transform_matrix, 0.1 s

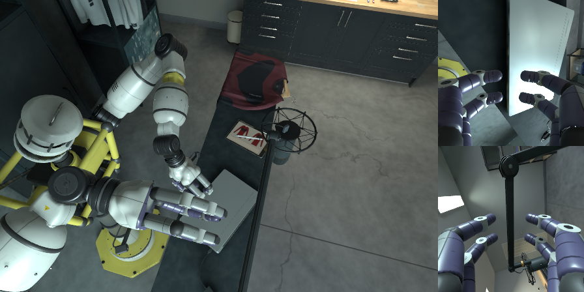R 763 -197 620, 99 1 -17, -17 19 -97, 75, tips 29 -50 234, 29 50 235, -29 50 235, -29 -50 235. L 606 100 47, 39 -16 -91, 83 -37 42, 40, tips 29 33 211, 29 -33 210, -29 -33 210, -29 33 210. Camera 823 -372 1247, -13 54 -83, 97 25 1
right matrix: -0.018 -0.171 0.985 0.763 -0.982 0.187 0.014 -0.197 -0.186 -0.968 -0.171 0.620; gripper: 0.075; thumb: 0.029 -0.050 0.234; index: 0.029 0.050 0.235; middle: -0.029 0.050 0.235; ring: -0.029 -0.050 0.235
left matrix: 0.399 0.828 0.394 0.606 0.917 -0.367 -0.157 0.100 0.014 0.424 -0.906 0.047; gripper: 0.040; thumb: 0.029 0.033 0.211; index: 0.029 -0.033 0.210; middle: -0.029 -0.033 0.210; ring: -0.029 0.033 0.210

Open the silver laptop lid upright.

right matrix: -0.017 -0.170 0.985 0.763 -0.982 0.186 0.015 -0.197 -0.186 -0.968 -0.170 0.620; thumb: 0.029 -0.051 0.235
left matrix: 0.410 0.825 0.389 0.606 0.912 -0.372 -0.172 0.097 0.003 0.426 -0.905 0.041
